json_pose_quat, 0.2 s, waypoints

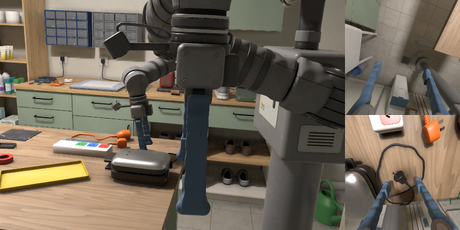R 476 -236 915, -18 2 -98, -11 -99 0, 75. L 351 531 1166, 0 0 -100, 0 -100 0, 124. Camera 376 899 1341, 0 -97 -26, -100 -1 4
{"right": {"position": [0.476, -0.236, 0.915], "rotation": [0.007, -0.994, 0.056, 0.089], "gripper": 0.075}, "left": {"position": [0.351, 0.531, 1.166], "rotation": [0.000, -1.000, 0.000, 0.000], "gripper": 0.124}}

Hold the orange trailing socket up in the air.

{"right": {"position": [0.527, -0.308, 0.952], "rotation": [0.019, -0.994, -0.046, 0.094]}}
